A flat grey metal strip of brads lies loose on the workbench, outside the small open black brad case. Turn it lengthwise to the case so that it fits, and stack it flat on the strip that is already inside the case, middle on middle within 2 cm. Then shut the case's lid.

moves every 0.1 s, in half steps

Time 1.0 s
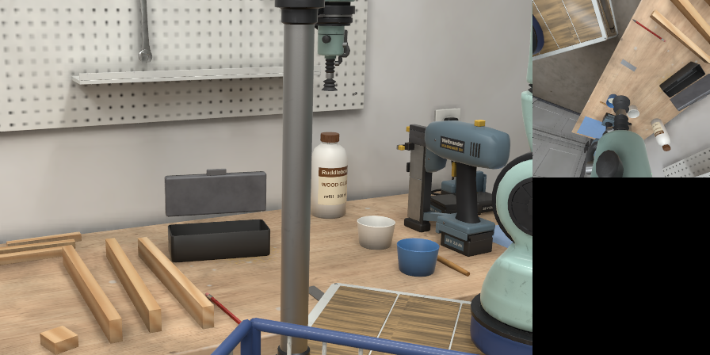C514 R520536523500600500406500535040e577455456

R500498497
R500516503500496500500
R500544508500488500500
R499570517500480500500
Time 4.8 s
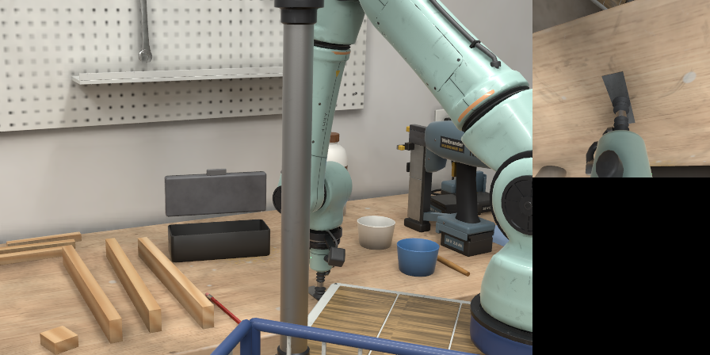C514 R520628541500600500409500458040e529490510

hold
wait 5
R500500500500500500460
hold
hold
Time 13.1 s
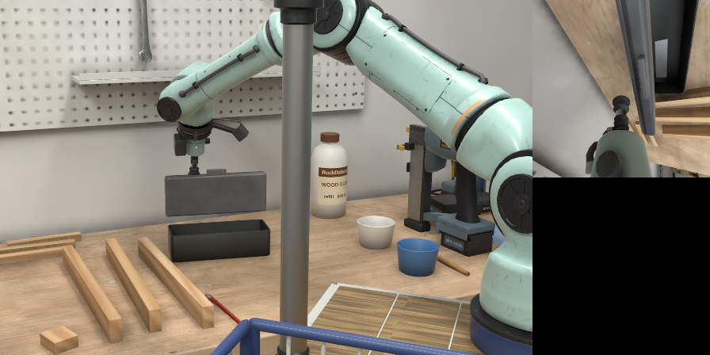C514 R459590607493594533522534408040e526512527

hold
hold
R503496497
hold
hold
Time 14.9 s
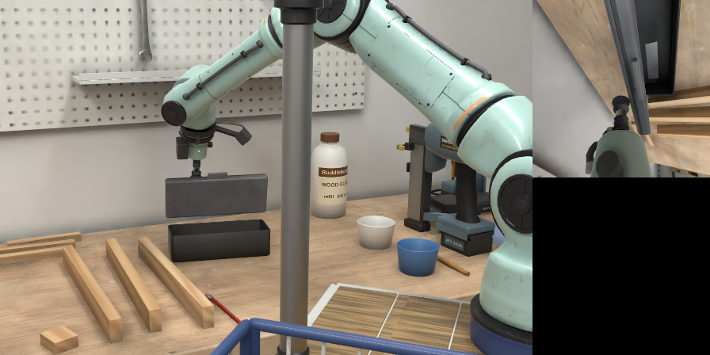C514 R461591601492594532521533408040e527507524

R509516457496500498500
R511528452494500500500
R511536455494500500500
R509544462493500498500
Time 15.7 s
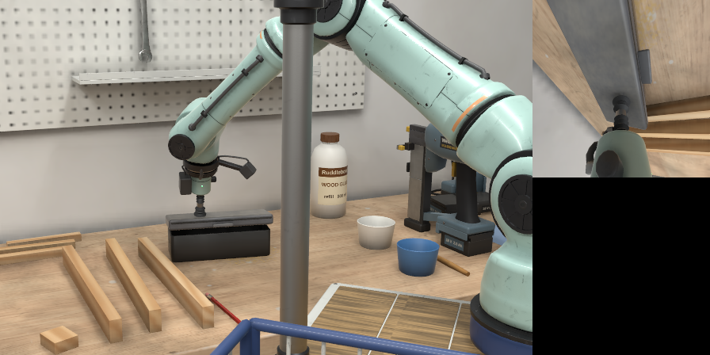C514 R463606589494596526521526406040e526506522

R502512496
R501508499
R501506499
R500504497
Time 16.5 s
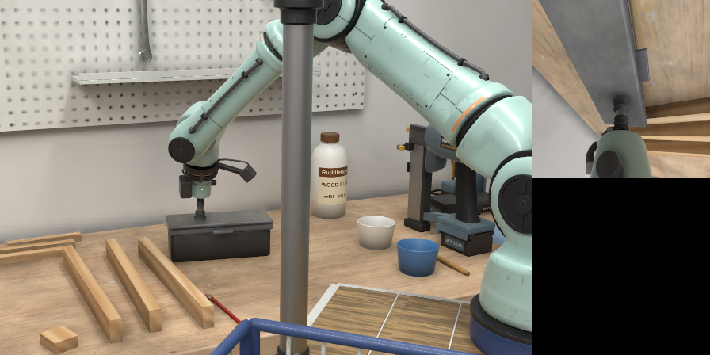C514 R463606589494597525521526406040e525507523

R505446485
R507434472
R511430458
R512438448
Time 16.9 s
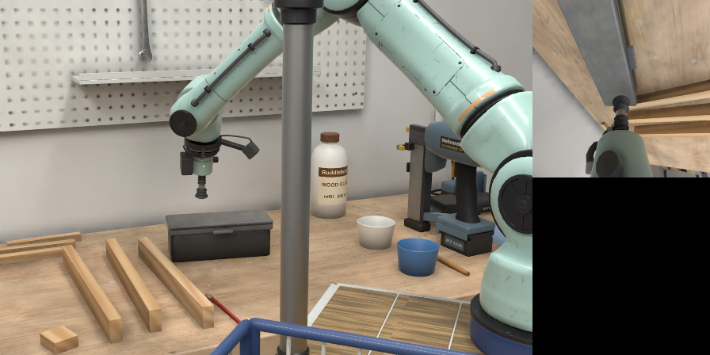C514 R465595584494597525521526406040e529497518

R511448452
R509460462
R504478478
R502492490
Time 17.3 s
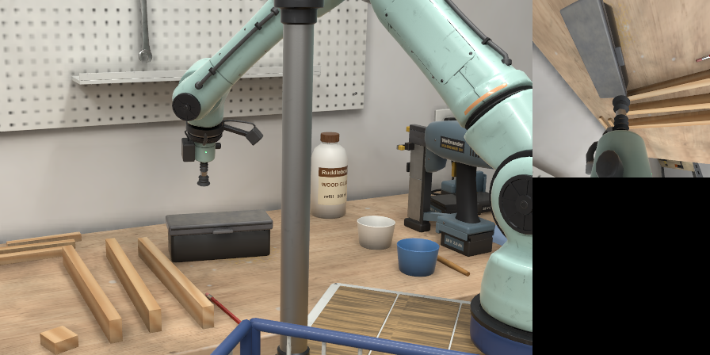C514 R467587576494597525521526406040e532489512

hold
hold
hold
hold
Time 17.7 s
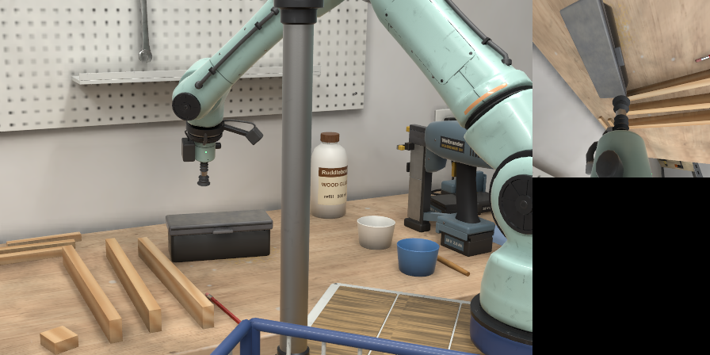C514 R467586576494597525521526406040e532489512

hold
hold
hold
hold
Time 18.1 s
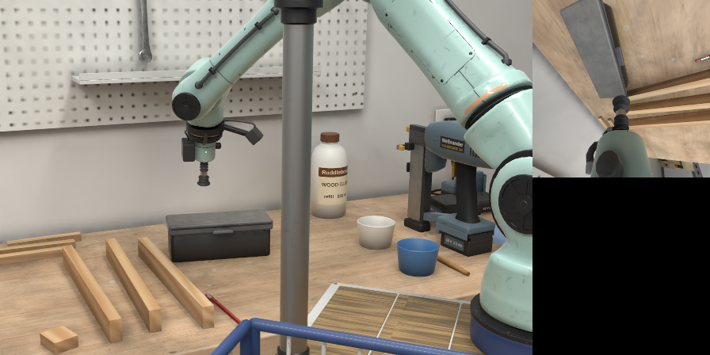C514 R467586576494597525521526406040e532489512

done
